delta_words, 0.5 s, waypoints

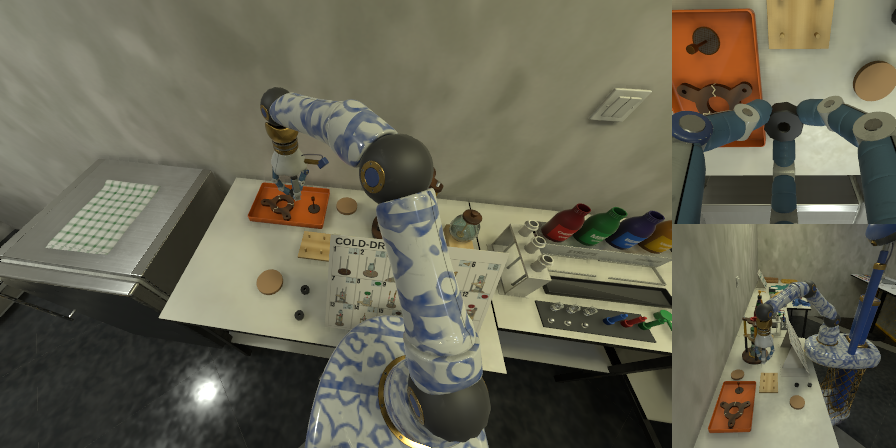R -121 527 514, 0 100 0, -63 0 -78, 21, tips 0 -18 146, 16 10 146, -16 9 146. Base. Head 8 53. Camera 775, 0 80 60, 100 0 0

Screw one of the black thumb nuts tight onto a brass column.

R right 157 up 94 away 38 ccw 1 close 15t500517491i480487487m521487487
